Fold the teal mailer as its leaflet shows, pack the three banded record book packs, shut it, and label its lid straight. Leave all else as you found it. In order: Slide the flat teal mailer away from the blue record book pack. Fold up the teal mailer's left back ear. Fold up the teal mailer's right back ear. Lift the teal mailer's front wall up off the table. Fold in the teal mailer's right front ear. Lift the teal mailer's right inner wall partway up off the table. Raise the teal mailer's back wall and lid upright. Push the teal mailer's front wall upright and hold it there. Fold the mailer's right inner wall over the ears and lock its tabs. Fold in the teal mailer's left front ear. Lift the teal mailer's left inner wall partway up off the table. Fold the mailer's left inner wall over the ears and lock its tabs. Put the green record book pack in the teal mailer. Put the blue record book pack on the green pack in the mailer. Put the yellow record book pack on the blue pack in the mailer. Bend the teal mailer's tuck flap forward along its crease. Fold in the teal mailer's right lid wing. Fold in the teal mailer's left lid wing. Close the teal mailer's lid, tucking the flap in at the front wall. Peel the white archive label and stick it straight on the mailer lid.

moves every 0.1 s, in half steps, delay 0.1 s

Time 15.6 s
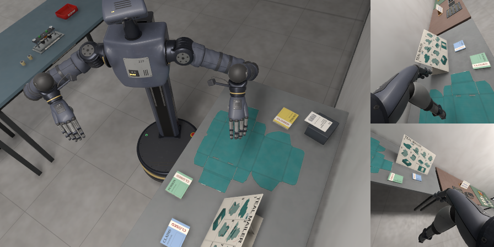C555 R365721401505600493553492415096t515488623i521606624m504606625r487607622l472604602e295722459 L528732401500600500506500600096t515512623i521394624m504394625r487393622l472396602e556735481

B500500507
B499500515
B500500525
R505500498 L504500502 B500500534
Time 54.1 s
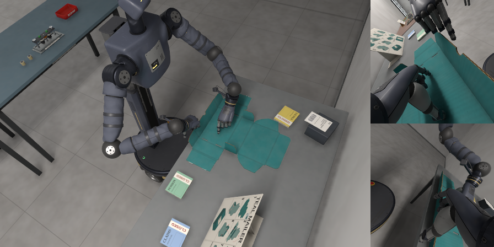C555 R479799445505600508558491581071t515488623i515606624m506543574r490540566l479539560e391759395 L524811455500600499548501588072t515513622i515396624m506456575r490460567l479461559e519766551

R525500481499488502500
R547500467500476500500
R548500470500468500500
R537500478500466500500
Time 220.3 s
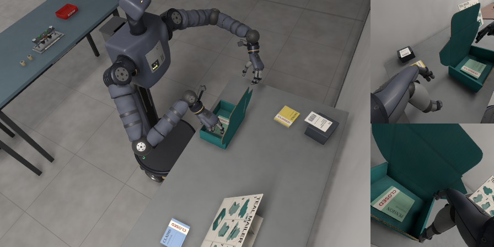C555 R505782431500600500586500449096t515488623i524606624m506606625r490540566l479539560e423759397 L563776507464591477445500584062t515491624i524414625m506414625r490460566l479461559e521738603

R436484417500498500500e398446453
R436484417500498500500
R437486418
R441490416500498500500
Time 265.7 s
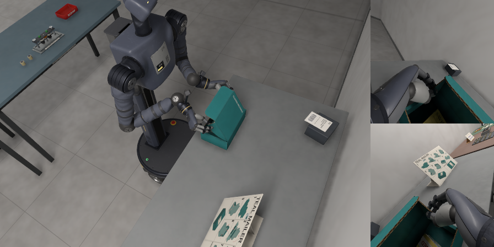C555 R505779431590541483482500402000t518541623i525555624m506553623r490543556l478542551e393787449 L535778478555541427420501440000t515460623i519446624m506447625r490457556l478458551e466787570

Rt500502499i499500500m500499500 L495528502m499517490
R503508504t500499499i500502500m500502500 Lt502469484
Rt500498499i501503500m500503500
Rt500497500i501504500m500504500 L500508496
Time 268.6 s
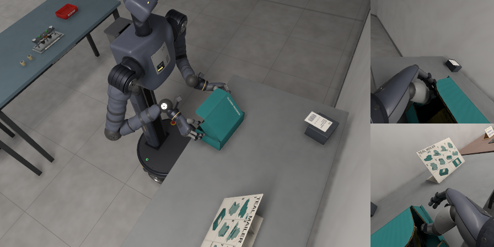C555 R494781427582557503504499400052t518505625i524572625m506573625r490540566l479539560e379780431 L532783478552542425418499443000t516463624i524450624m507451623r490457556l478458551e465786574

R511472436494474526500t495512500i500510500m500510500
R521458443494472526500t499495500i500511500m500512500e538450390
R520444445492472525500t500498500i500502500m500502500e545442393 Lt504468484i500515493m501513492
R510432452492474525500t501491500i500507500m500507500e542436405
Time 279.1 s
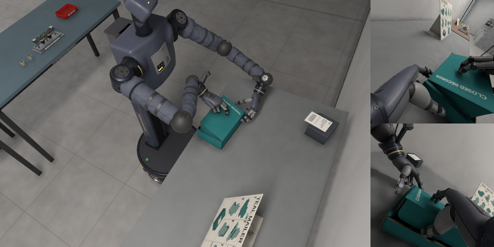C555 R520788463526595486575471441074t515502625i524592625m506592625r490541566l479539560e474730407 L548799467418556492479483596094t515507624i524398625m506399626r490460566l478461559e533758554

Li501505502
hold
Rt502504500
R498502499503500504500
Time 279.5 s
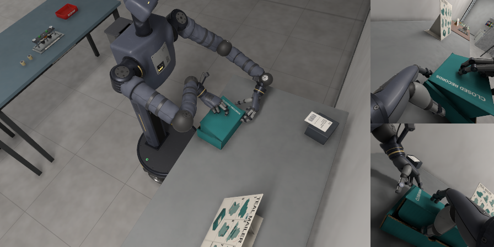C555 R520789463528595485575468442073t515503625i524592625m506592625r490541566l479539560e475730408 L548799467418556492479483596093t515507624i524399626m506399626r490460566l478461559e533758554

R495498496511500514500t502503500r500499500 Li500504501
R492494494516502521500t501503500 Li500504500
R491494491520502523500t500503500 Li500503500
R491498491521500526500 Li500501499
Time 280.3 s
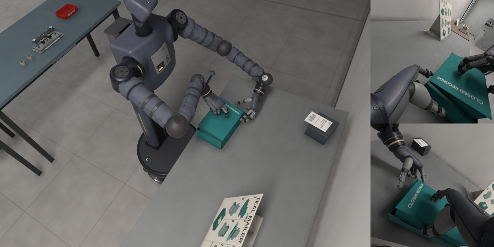C555 R517787463501600506579503439075t516504624i523592625m507596625r490540566l479539560e469727400 L548799467418556492479483596092t515507624i524402627m506399626r490460566l478461559e533758554

Rm498491501 Li500490495
R495504502t500499500i501500500m498492501 Li500497498
Rt500497500 Li499502500
Li499504502
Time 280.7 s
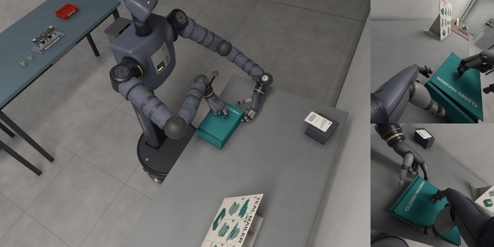C555 R517788462494599512578512439071t515504624i524591625m506591626r490540566l479539560e468727398 L548799467418556492479483596095t515507624i524395624m506399626r490460566l478461559e533758554

R495510502505500504500
R495522502505500507500m500496500
R496524503505500507500m501498500 Li500501500
hold
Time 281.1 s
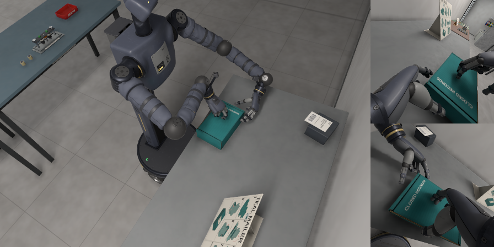C555 R516790462491599513578515439072t515502624i524591625m505588625r490540566l479539560e467728398 L548799467418556492479483596094t515507624i523399626m506399626r490460566l478461559e533758554

R496508503m501501501
Rm501502501
hold
R496498503i499501500m501503501 L511490510502500496500
R496476503m501504501 L529466527501498489500
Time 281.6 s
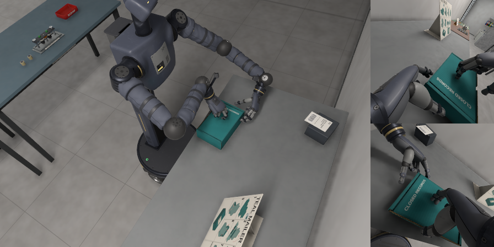C555 R516790462491599513578515439072t515502624i524591625m506588625r490540566l479539560e467729398 L548798467418557492479483596093t515507624i523399625m506399626r490460566l478461559e533758554

R499460502m501504501 L531436542502496483500
R499460502m500502500 L508414544501496476500
R496474503m500500499 L484402541501496470500
R497488501 L474400541502496468500
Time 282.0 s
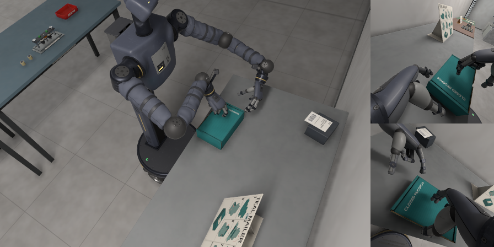C555 R516784463490598514578517439075t515502624i523592625m506592626r490540566l479539560e467726397 L552784476428568491474485595093t515507624i523399625m506399626r490460566l478461559e535753565

L474402541502496468500
L474408541502496468500
L475424541502496468500
L474454545501496465500
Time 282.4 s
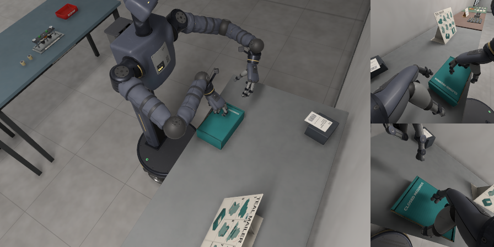C555 R516783463490598515578517439075t515502624i523592625m506592625r490540566l479539560e468726397 L547764485448585490467491594093t515507624i523399625m506399626r490460566l478461559e535743582

L472484544502496463500
L472510544504494464500
L474530545503494466500
L474546545501496465500
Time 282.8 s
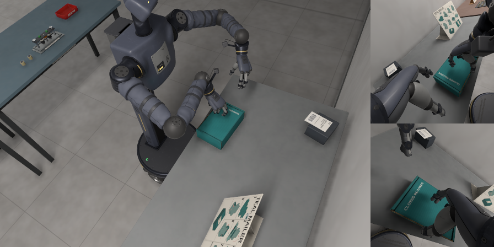C555 R516783463490598515578517439075t515502624i523592625m506592625r490540566l479539560e467726397 L542763494473596490461498592093t515507624i523399625m506399626r490460566l478461559e531736596

L474554545502496463500
L472556544502494463500
L476544535501496470500
L487522518
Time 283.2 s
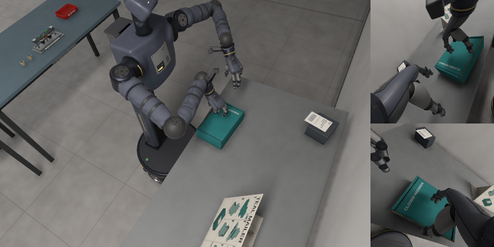C555 R516783463490598515578517439075t515502624i523592625m506592625r490540566l479539560e467726397 L537774504500600491459508591093t515507624i523399625m506399626r490460566l478461559e522729609

hold
hold
hold
hold
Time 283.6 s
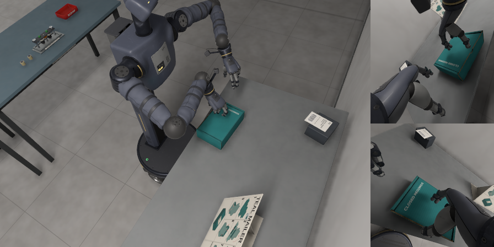C555 R516783463490598515578517439075t515502624i523592625m506592625r490540566l479539560e468726397 L537776505503600492459509591093t515507624i523399625m506399626r490460566l478461559e520727612

hold
hold
R500498500
hold
L499500502
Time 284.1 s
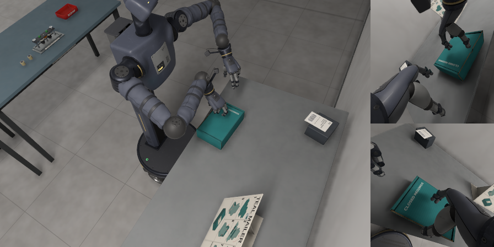C555 R516783463490598515578517439075t515502624i523592625m506592625r490540566l479539560e468726397 L537776505503600492459509591093t515507624i523399625m506399626r490460566l478461559e520727612

hold
B501500500
B508500495
B521500486
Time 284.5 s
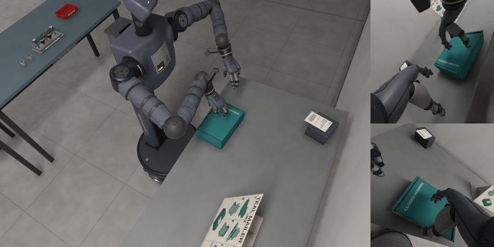C555 R516782463490598514578517439075t515502624i523592625m506592625r490540566l479539560e468726397 L537776505504600492459509591093t515507624i523399625m506399626r490460566l478461559e520727612

B536499474
R506506492 L509504491 B548498465
B554498462
B554498464
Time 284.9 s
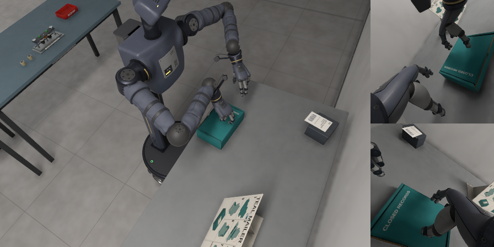C555 R526782447491598515573517433075t515502624i523592625m506592625r490540566l479539560e472726387 L550776487503600491467509594093t515507624i523399625m506399626r490460566l478461559e538727598

B549498467
B540499474
B526499484
R497498505 L497498505
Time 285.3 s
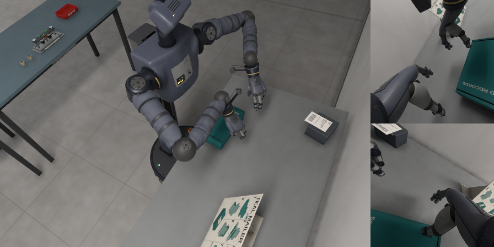C555 R536783426492598516566517427075t515502624i523592625m506592625r490540566l479539560e477726371 L564776464502600492475509596093t515507624i523399625m506399626r490460566l478461559e564727574

hold
hold
hold
hold
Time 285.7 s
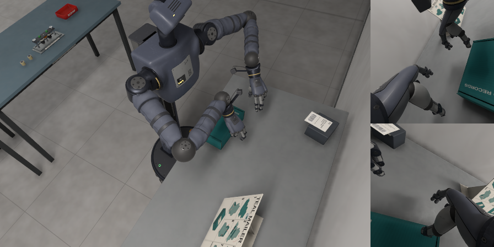C555 R536782426493598516566517427075t515502624i523592625m506592625r490540566l479539560e477726370 L564775464502600491476509597093t515507624i523399625m506399626r490460566l478461559e567727571

hold
hold
hold
hold
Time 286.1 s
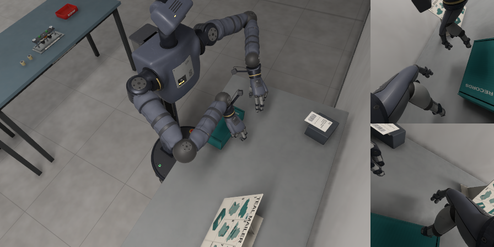C555 R537783426492598516566517427075t515502624i523592625m506592625r490540566l479539560e477726370 L565776464502600491476509597093t515507624i523399625m506399626r490460566l478461559e567727571

hold
L513504502487492494500t500496500i500505500m500504500
L523506507476484486500t500489500i500512500m500511500
L524506510471482481500t500489500i500512500m500511500
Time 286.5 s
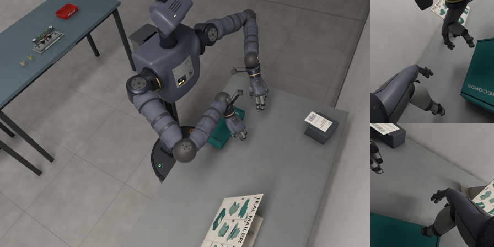C555 R537783425492598516566517427075t515502624i523592625m506592625r490540566l479539560e477726370 L567776464506599486472516595087t515505625i523403626m506402626r490460566l478461559e566726573

L522506509469482482500t500490500i500511500m500511500
L525508508469482482500t500490500i500512500m500512500
L530508506470482483500t500489500i500512500m500512500
L539506501470482483500t500490500i500512500m500512500
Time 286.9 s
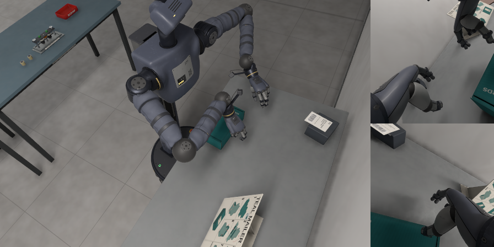C555 R536783426493598516566517427075t515502624i523592625m506592625r490540566l479539560e477726370 L573778465522592466463540584057t515490625i523419626m506418626r490460566l478461559e562721579

L549506500470482483500t500491500i500511500m500513500
L571508497471482481500t500491500i500505500m500506500
L591506491471484481500t500491500i500504500m500505500
L604506488472484484500t500492498i500506499m500505498e461592488
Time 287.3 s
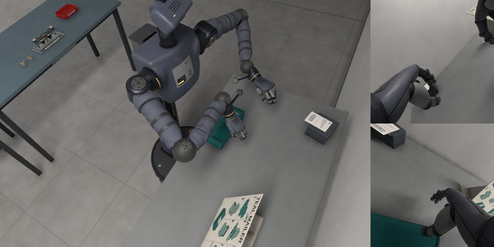C555 R536783426493598516566517427075t515502624i523592625m506592625r490540566l479539560e477726370 L586779464538579451460561568033t515479625i523431626m506430626r490460566l478461559e557729581

L606508487474484485500t500497500i500502500m500502500e459602475
L606506487475484483500t501491498i500504499m500504499e449618459
L602506487475484483500t501483495i499507498m500508497r500500497l501500498e437630438
L588506489478486487500t500502500i500498500m500499500r500500501l501500500e438618425
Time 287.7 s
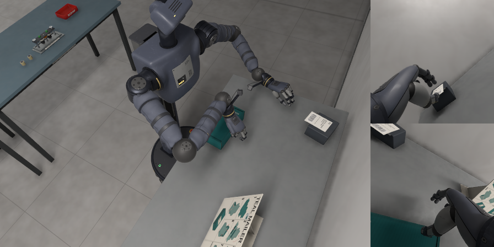C555 R536783426493598516566517427075t515502624i523592625m506592625r490540566l479539560e477726370 L610780461552563442461578550019t516469623i523436625m506435625r490460566l478461559e547751576

L573508491481488489500r500500501l500500501e467580431
L564506491485488490500
L541502493490494493500
hold
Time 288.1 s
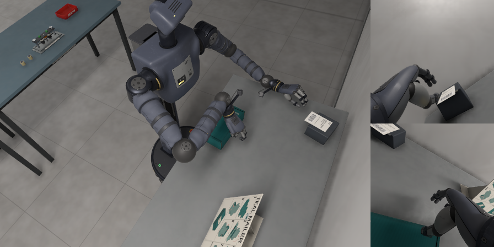C555 R536783426493598516566517427075t515502624i523592625m506592625r490540566l479539560e477726370 L626781459561551440464586536025t515473624i523433625m506433625r490460566l478461560e541768562

L502498501498500499500
hold
L498498499
hold
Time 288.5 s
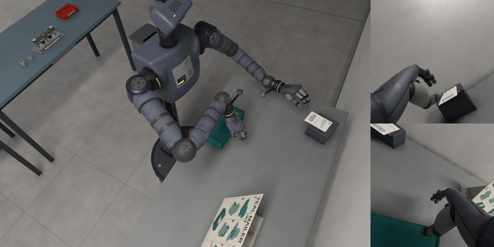C555 R536783426493598516566517427075t515502624i523592625m506592625r490540566l479539560e478726370 L627781459562550439464587535026t515474624i523433625m506433625r490460566l478461560e543767562

L500502500
L502514496
L505528494
L508538493
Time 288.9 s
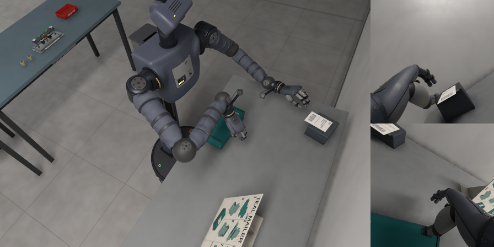C555 R536783426493598516566517427075t515502624i523592625m506592625r490540566l479539560e477726370 L627783459562550439464587535026t515474624i523433625m506433625r490460566l478461560e544767561

L509540491
L507538490
L508536488t500499500i500501500m500501500
L515528483t500496500
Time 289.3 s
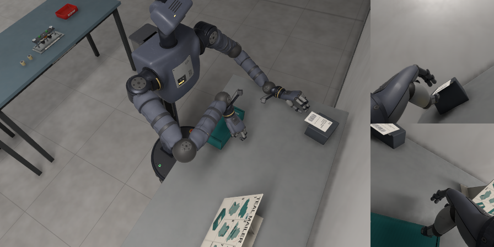C555 R536783426493598516566517427075t515502624i523592625m506592625r490540566l479539560e477726370 L629791457562550439464587535026t515474624i523433625m506433625r490460566l478461560e547767558

L523516476t500498500m500502500
L527506473t500498500m500501500
L527500473t500493498i500504499m500504499r500500498l501500498
L518498482t500499500i501500500m501500500r500500501l501500500
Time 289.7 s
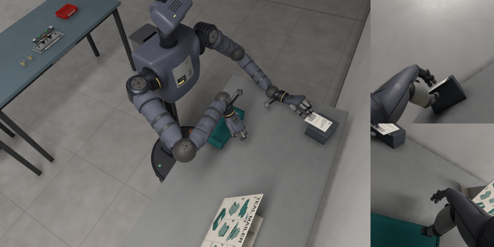C555 R536783426493598516566517427075t515502624i523592625m506592625r490540566l479539560e477726370 L634795452562550439464587535021t515471624i523434625m506435625r490460566l478461560e551767552

Lt500495499i500502500m500503499r500500499l500500499
L500500500t500502501i500499501m500500501r500500501l500500501
Lt500496499i499502499m500503499r500500499l500500499
Lt500499501i500504500m500503501r500500501l500500501
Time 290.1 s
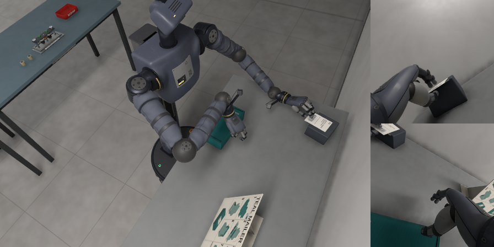C555 R536783426493598516566517427075t515502624i523592625m506592625r490540566l479539560e477726370 L635795450562550439464587535016t515467623i524435625m506437625r490460565l479461559e553767549

Lm500504501
Lt500499501m500503501
Lt500497500i500504500m500505500
Lt500496500i500504500m500506500
